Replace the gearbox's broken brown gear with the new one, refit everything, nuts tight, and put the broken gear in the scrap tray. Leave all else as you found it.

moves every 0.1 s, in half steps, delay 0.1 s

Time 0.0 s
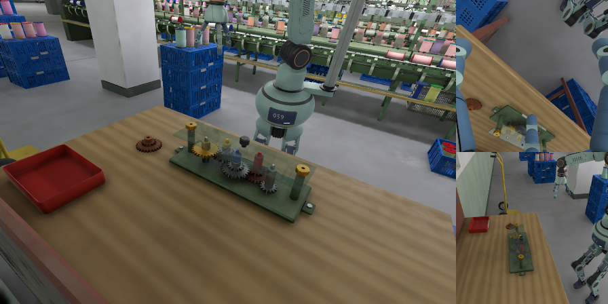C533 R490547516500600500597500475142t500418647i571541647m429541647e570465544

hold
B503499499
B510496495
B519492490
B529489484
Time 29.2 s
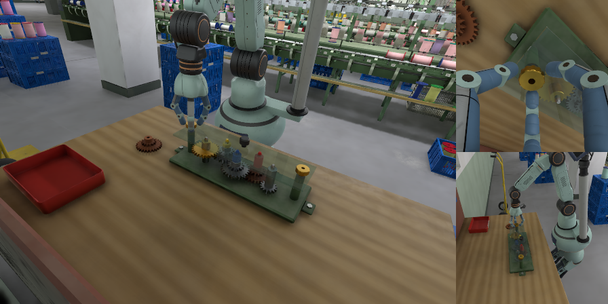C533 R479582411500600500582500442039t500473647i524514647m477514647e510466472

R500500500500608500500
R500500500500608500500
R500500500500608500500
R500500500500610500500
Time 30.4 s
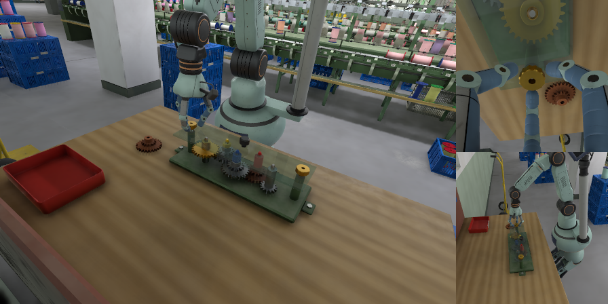C533 R479582411500600500400500494039t500473647i524514647m477514647e510466472

R500500500500608500500
R500500500500608500500
R500500500498600501500
R500500500498564501500
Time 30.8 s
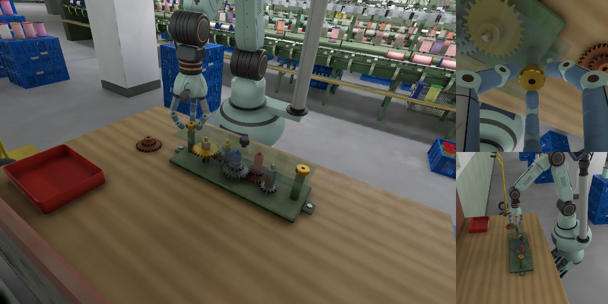C533 R479582411500600500428500569039t500473647i524514647m477514647e510466472

hold
hold
hold
hold
hold
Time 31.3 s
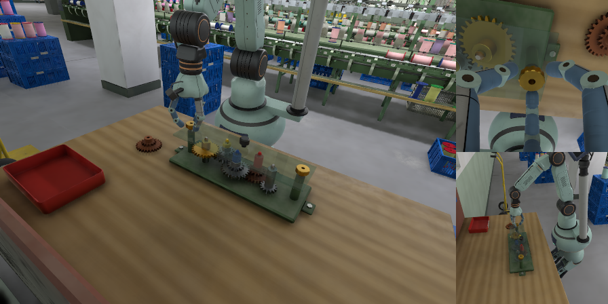C533 R479582411500600500441500581039t500473647i524514647m477514647e510466472

hold
R500502500
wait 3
Rt500505500i495497500m505497500
R500500500500498500500
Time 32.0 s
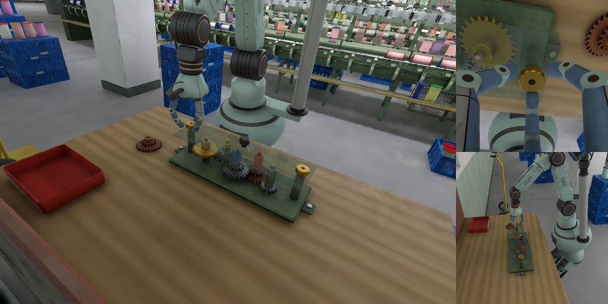C533 R479582411500600500441500581037t500474647i523513647m477514647e510466472

R500500500500496500500t500505500
R500500500500494500500t500505500i495497500m505497500
R500500500500490500500t500501500i495497500m501499500
R500500500500478500500t500505498i493496497m507496497
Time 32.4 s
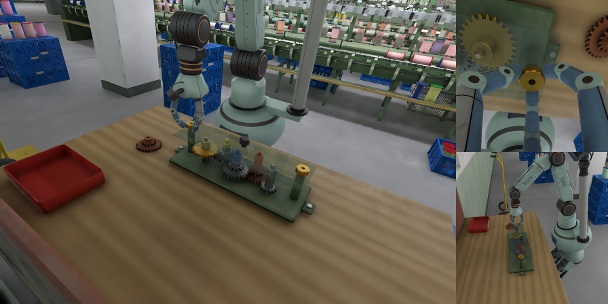C533 R479582411500600500437500578029t500478647i519511648m481511648e510466472

R500500500500444500500t500513494i484491491m517490491
R500500500502410499500t500516492i481488488m521489488
R500500500502394499500i482488489m520490489
R500498500500390500500t500517492i480487487m522489487
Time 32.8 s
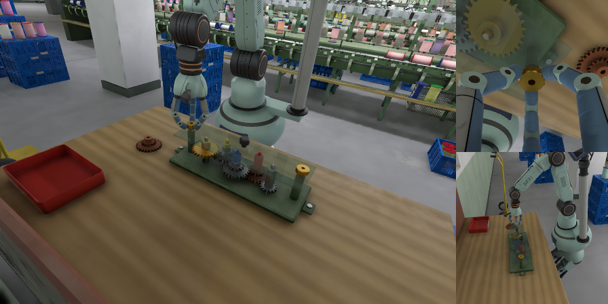C533 R479582411500600500404500529025t500479646i517511646m482510646e510466472

R500498500500392500500t500518491i478485486m525488485
R500498500500392500500t500520490i476484484m527487483
R500498500500392500500
R500498500500394500500
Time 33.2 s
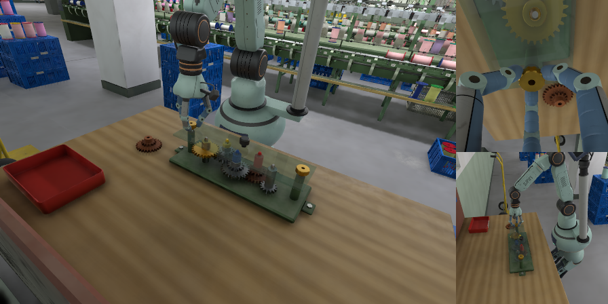C533 R479582411500600500413500450025t500479646i517510646m482510646e510466472

R500498500500394500500
R500498500500390500500
R500498500500392500500
R500498500502392499500
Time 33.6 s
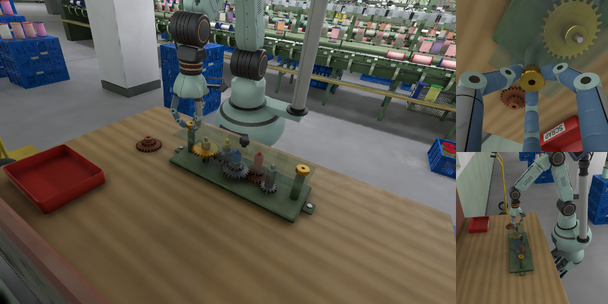C533 R479582411500600500475500403025t500479646i517510646m482510646e510466472

R500498500500390500500
R500498500500392500500
R500498500501394502500
R500498500501390502500
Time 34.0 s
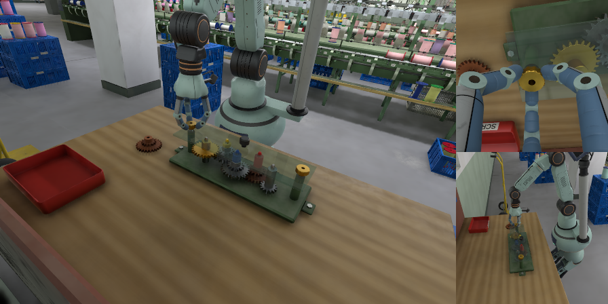C533 R479582411500600500553500415025t500479646i517510646m482510646e510466472

R500498500500390500500
R500498500500394500500
R500498500500392500500i476483484m526487484
R500498500500392500500
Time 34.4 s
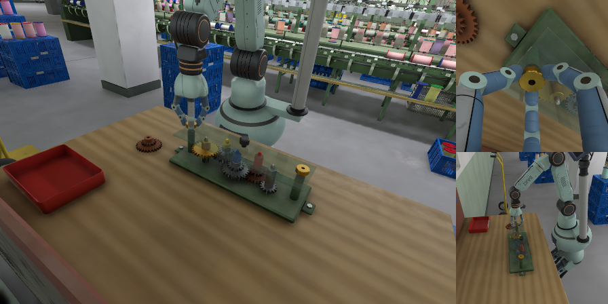C533 R479582411500600500598500481025t500479646i517510646m482510646e510466472

R500498500500390500500
R500498500500392500500
R500498500500390500500
R500498500500400500500
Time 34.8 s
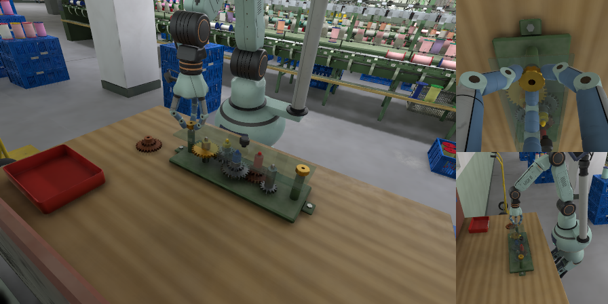C533 R479582411500600500580500559025t500479646i518510646m483510646e510466472

R500498500500438500500
hold
Rt500515493i482488489m519491490
R500498500500500500500t500514493i483488489
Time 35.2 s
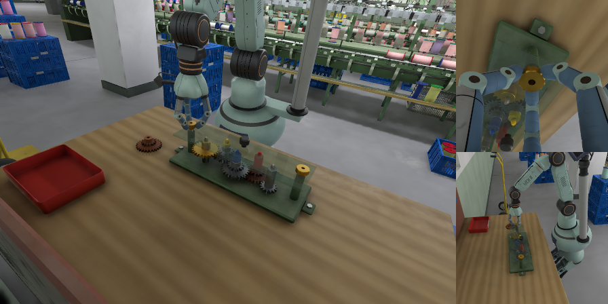C533 R479582411500600500561500579025t500479646i518510646m483510646e510466472

Rt500511495i487491492m514493493
R500498500500502500500t500504499i495497498m505498498
R500498500500504500500t500499500i501500500m499500500
R500498500500506500500t500497500i502501500m497501500
R500500500500516500500t500495500i504502500m496502500
R500500500500552500500
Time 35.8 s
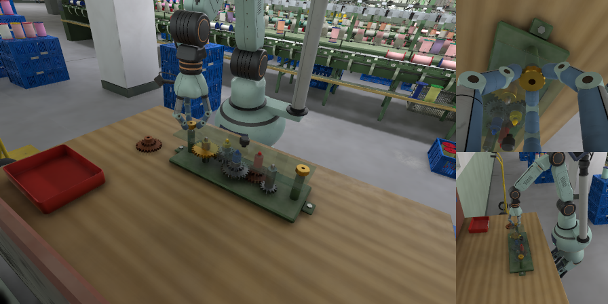C533 R479582411500600500565500576031t500477646i520511647m480512647e510466472

R500500500500588500500t500498500
R500500500500604500500i502501500m498501500
R500500500500608500500i501501500
R500500500500608500500t500499500
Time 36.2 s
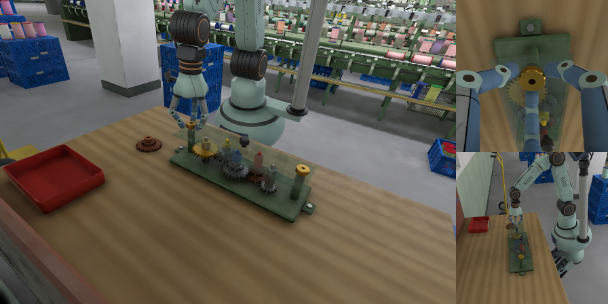C533 R479582411500600500598500521037t500474646i523513647m477513647e510466472

R500500500500610500500
R500500500500610500500
R500500500500608500500
R500500500500608500500
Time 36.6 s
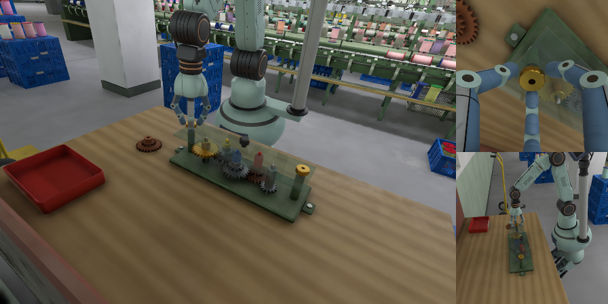C533 R479582411500600500582500442038t500473647i524513647m477513647e510466472

R500500500500608500500
R500500500500610500500
R500500500500610500500
R500500500500608500500
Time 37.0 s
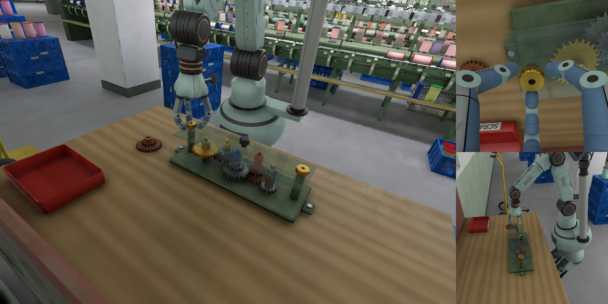C533 R479582411500600500514500401038t500473647i524513647m477513647e510466472

R500500500500610500500
R500500500500608500500
R500500500500608500500
R500500500498610501500
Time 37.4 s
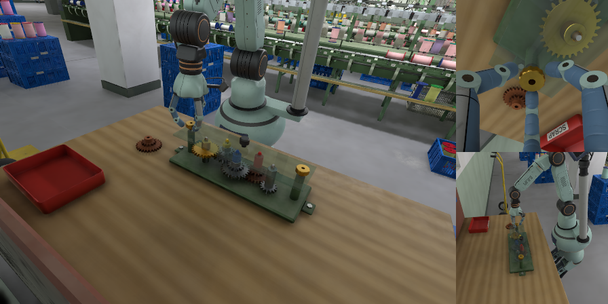C533 R479582411500600500437500422038t500473647i524513647m477513647e510466472

R500500500498610501500
R500500500500610500500
R500500500500608500500
R500500500500608500500
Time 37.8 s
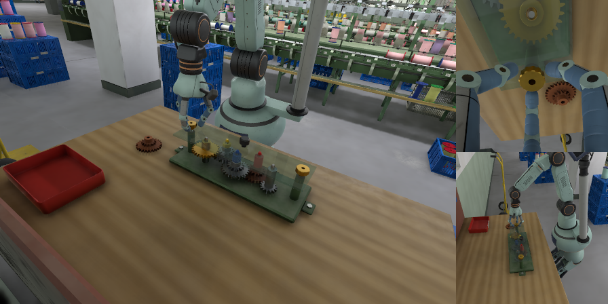C533 R479582411500600500400500494038t500473647i524513647m477513647e510466472

R500500500498608501500
R500500500498610501500
R500500500500600500500
R500500500500562500500
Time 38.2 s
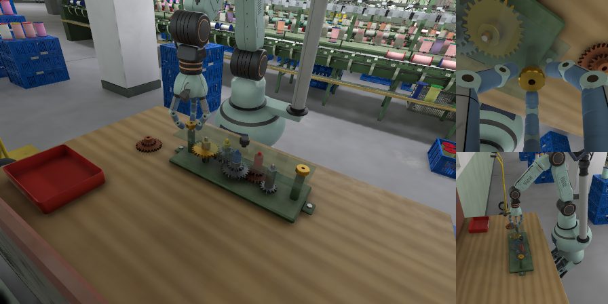C533 R479582411500600500427500569038t500473647i524513647m477513647e510466472

R500500500500522500500
hold
hold
Rt500505500i495497500m504498500
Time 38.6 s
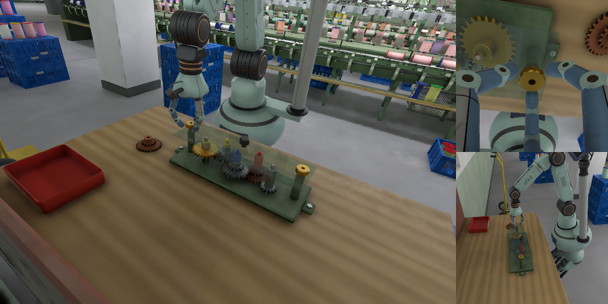C533 R479582411500600500442500581038t500473647i524513647m477513647e510466472

R500500500500498500500
R500500500500496500500t500505500m504498500
R500500500500494500500t500505500i495497500m504497500
R500500500500488500500t500500499i499500500m502499500
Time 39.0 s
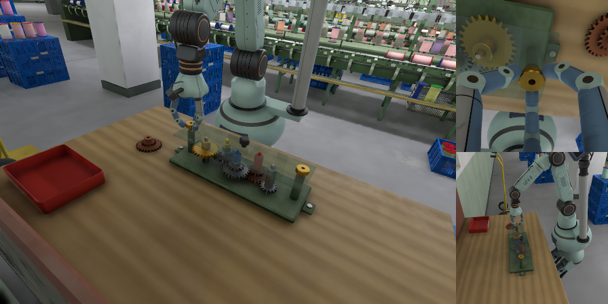C533 R479582411500600500439500580030t500478647i520511647m480512647e510466472

R500500500500476500500t500508497i489494495m510494496
R500500500500444500500t500516493i480488488m520489489
R500500500500410500500t500516493i480487488m521489488
R500500500500394500500i482487489m520491489
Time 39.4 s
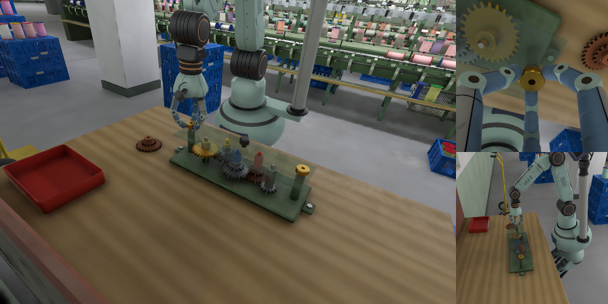C533 R479582411500600500413500549026t500479646i517512646m481509646e510466472

R500498500500392500500t500516492i480486487m522490487
R500498500500394500500t500518491i478484486m524489486
R500500500500392500500t500520490i475483484m527488484
R500498500502390499500
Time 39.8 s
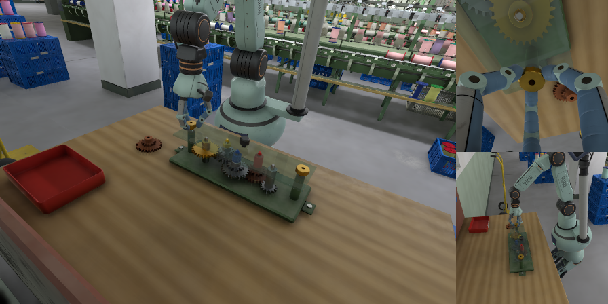C533 R479582411500600500404500470026t500479646i517511646m481510646e510466472

R500498500502390499500
R500498500500392500500
R500498500500392500500
R500498500500392500500i476483484
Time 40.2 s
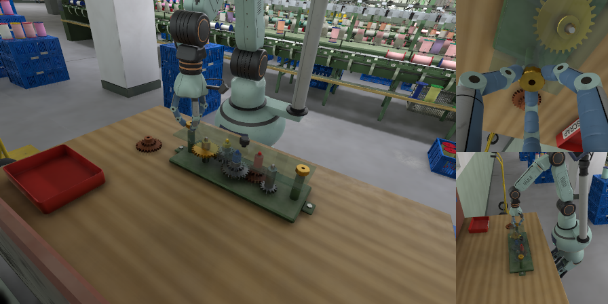C533 R479582411500600500456500410026t500479646i517511646m481510646e510466472

R500498500500392500500
R500498500500392500500
R500498500500390500500
R500498500500390500500
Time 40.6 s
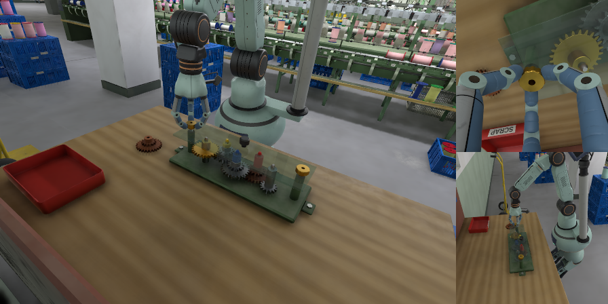C533 R479582411500600500536500407025t500479646i517511646m482510646e510466472

R500498500500394500500
R500498500500392500500i476482484m527489484
R500498500500394500500
R500498500500392500500
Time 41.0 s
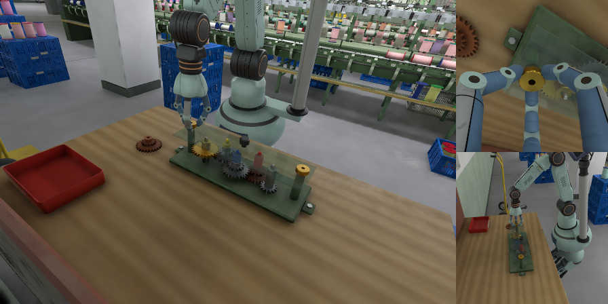C533 R479582411500600500592500461025t500479646i518510646m482510646e510466472

R500498500500390500500
R500498500500392500500
R500498500500392500500
R500498500500392500500
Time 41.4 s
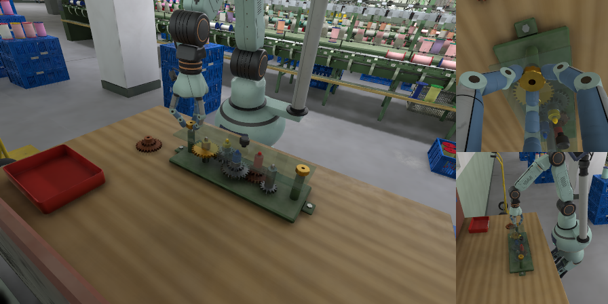C533 R479582411500600500591500542025t500479646i518510646m482511646e510466472

R500498500500402500500
R500496500500438500500
R500494500500478500500i474483483m524487485
R500494500t500517491i477485485m521488487
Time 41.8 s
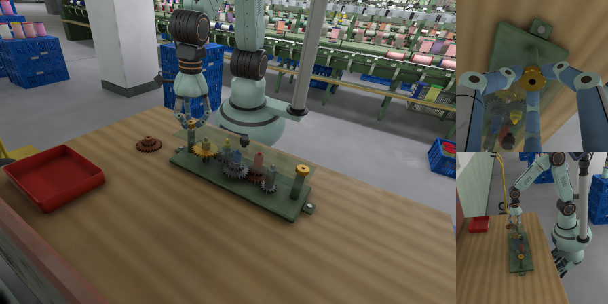C533 R479581411500600500561500579025t500479646i519509647m483511646e510466472

Rt500514494i481488489m517491491
hold
hold
R498488501500506500500
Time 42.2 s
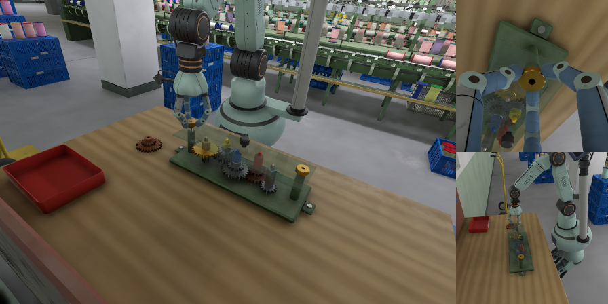C533 R479581411500600500562500579026t500479646i519510647m483511646e510466473

R497476508500516500500
R485474532500542500500
R472484553500568500500t500517492i479487487m519489489
R465504563500588500500t500519491i476485485m522488487
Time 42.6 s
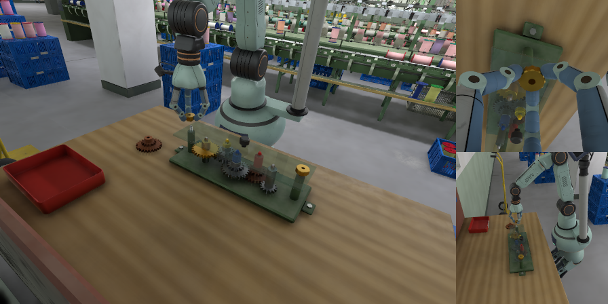C533 R476576417500600500582500557026t500479646i519510647m483511646e513464478

R467524563501598502500t500521489i474484483m524487485
R471538558501604502500
R474544549501604502500
R477554544500606500500t500520490
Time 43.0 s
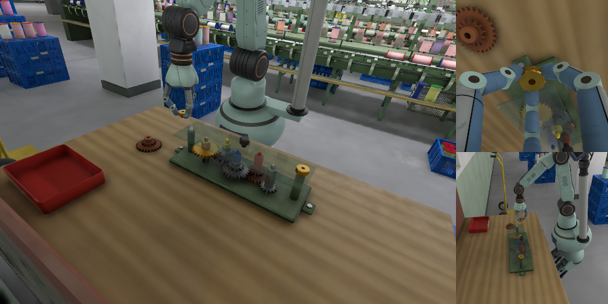C533 R469583430500600500599500484025t500479646i518510646m483510646e512464479

R480562538500604500500
R484570530501594502500
R487572522501582502500
R493564514500556500500
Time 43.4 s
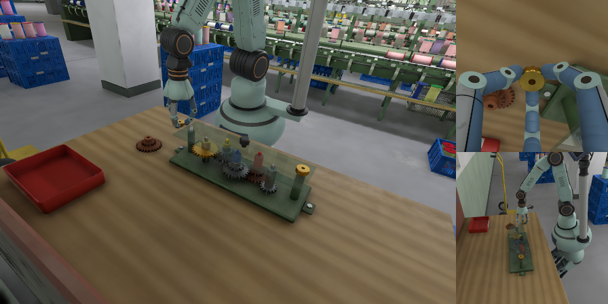C533 R465598436500600500564500423025t500479646i518510646m483510646e505467472

R498548504500528500500
R501532502500510500500
R500520500
R500510500
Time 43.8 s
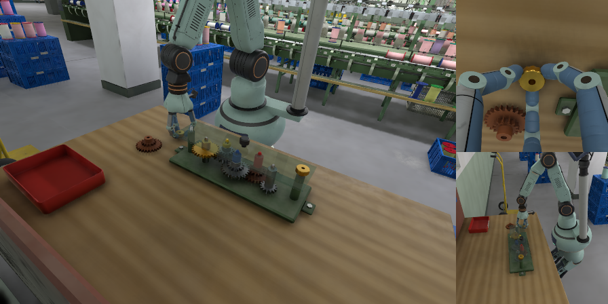C533 R465606437500600500553500415025t500479646i518510646m483510646e499470467

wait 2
Rt500510496i486491493m513493494
Rt500499500i499500500m501500500
R500500500t500498500i502501500m498501500
R500498500t500496500i504502500m497502500
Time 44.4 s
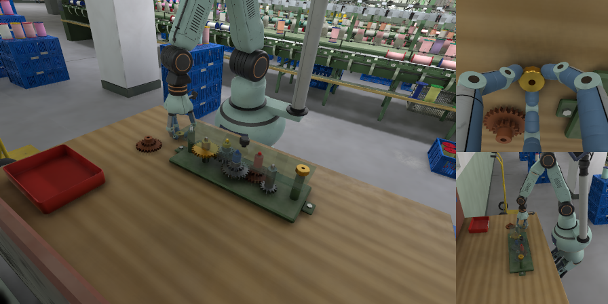C533 R465606437500600500553500415028t500478646i519511647m481511646e499470467

R500482500t500490500i510505500m491505500
R500458500500504500500t500488500i510506500m490506500
R506430498500518500500t500492500i507504500m493504500
R512412492500534500500t500498500
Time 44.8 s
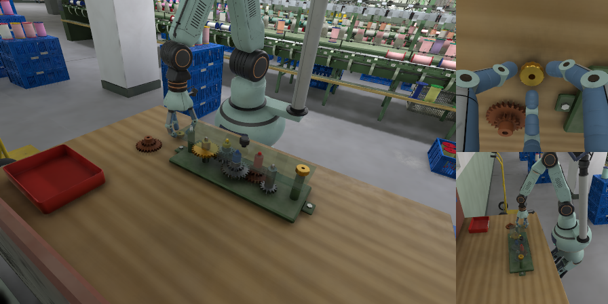C533 R465600437500600500551500414048t500467646i528516647m473516646e505467473

R521404482500548500500
R533404471500558500500
R548416461502566499500
R559426452502572499500
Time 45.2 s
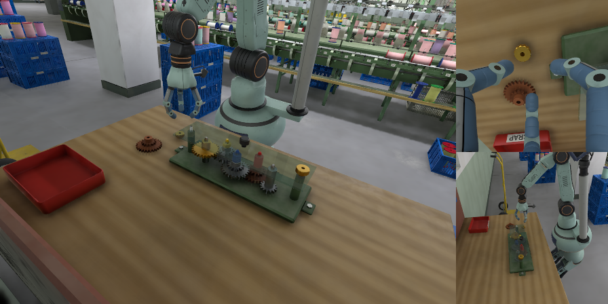C533 R471580432499600500515500401051t500467646i529516647m471517646e517463484

R566438442500578500500
R572452440499580498500
R578464434499584498500
R581472432499588498500
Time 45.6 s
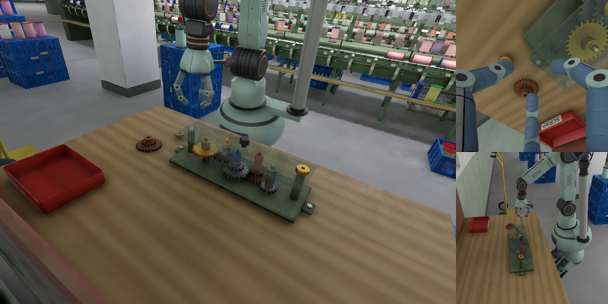C533 R486567420499600500457500410051t500467646i529516647m471517646e518462488

R583482431499590498500
R584488432499590498500
R586494431499590498500
R584500429497590497500
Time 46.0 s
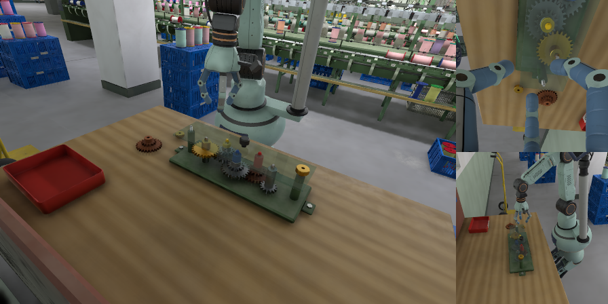C533 R503563406499600501410499456051t500467646i529516647m471517646e516463481

R586506428497590497500
R584510429499588498500
R586516431499584498500
R584520432499580498500
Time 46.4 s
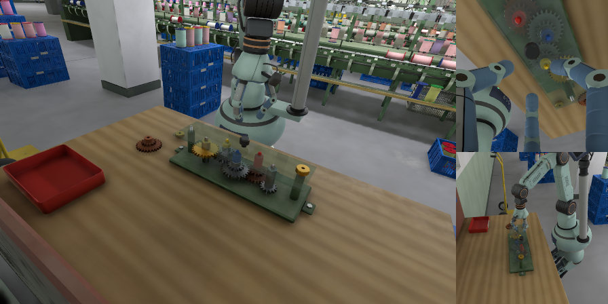C533 R522563390499600501402499522051t500467646i529516647m471517646e517467467

R584522432499574498500
R581526432497568500500
R578532434497560500500
R572534440499552498500
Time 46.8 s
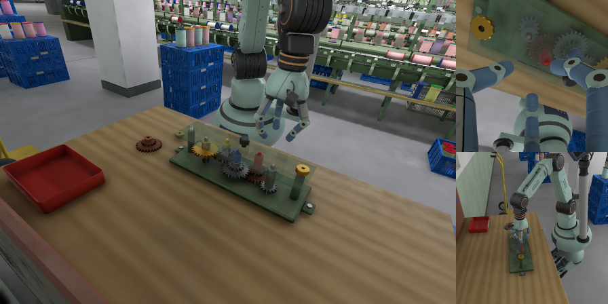C533 R539568376499600501428499569051t500467646i529516647m471517646e523473451

R559534452499540498500
R544532465499528498500
R525528480499516498500
R513522491499508498500
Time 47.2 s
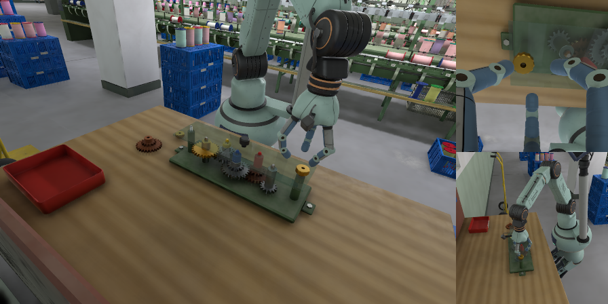C533 R551575366500600501449499586051t500467646i529516647m471517646e528479442

R505512496
hold
hold
hold
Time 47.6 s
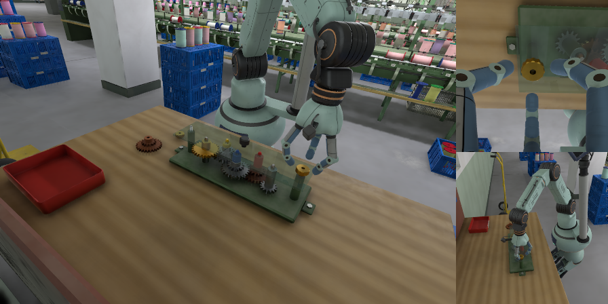C533 R552577365500600500451500587051t500467646i529516647m471517646e528480441

R498508501t500504500i495498500m504498500
R497516500
R499520498500502500500t500504500i495498500
R500520500t500504500i495497500m504498500
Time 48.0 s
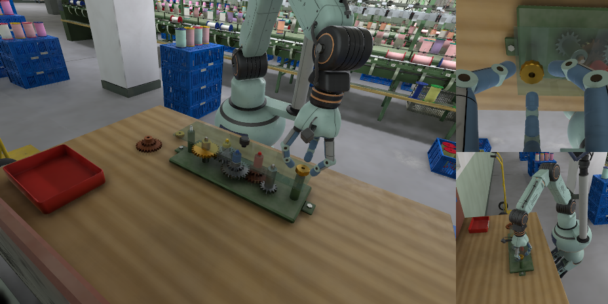C533 R552580365500600500452500588043t500471646i525515647m475515646e528480440

R500516500t500504500i496497500m504498500
R500510500t500504500i496497500m504498500
Rt500504500i495497500m504498500
R500502500t500504500i495497500m504498500
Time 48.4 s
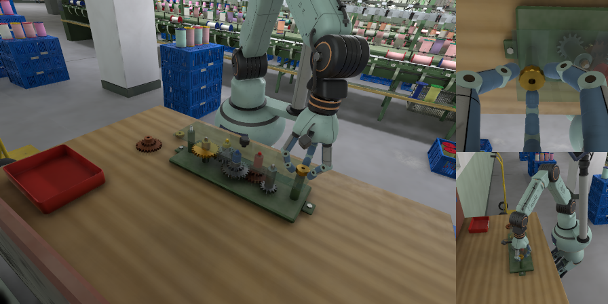C533 R552582365500600500452500588033t500476646i521512647m479513646e528481439

Rt500504500i495497499m503498500
Rt500499500i500500499m504497500
Rt500505498i492495496m506496497
Rt500511495i484491492m514492493
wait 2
R500500500500486500500t500513494i482490490m516490491
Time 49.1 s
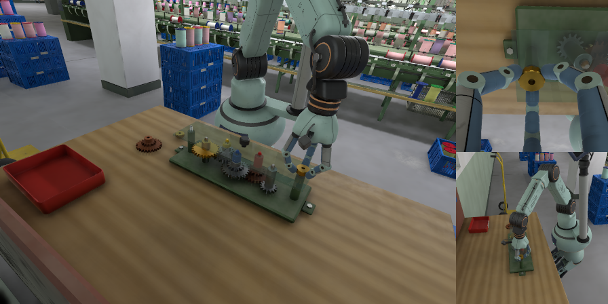C533 R552583365500600500452500588027t500478646i518510646m482511646e528481439

R500500500500472500500t500521489i472484482m526484483
R500500500500460500500t500525486i468481477m530482478
R500498500500450500500t500525486i468480476m532483477
R501498502500436500500t500525486
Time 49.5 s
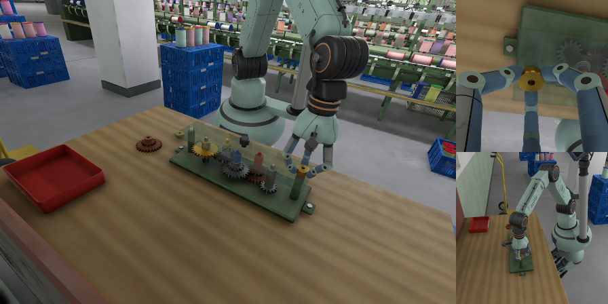C533 R551583365500600500432500574025t500479645i516511646m481509646e528481439

R501498502500424500500i470480477m533485477
R501498502500408500500t500527485i468479475m535484475
R501498502500394500500t500530482i465477470m538482470
R501498502500392500500t500533479i462475465m541480465
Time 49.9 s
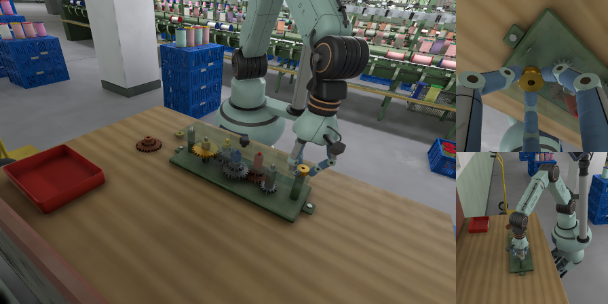C533 R552583365500600500402500520025t500479645i516511646m481509646e528481439

R501498502500390500500t500534477i461474462m542479462
R500498503500388500500t500533478i461474463m541480463
R498498501502390499500m541480464
R498498501502388499500
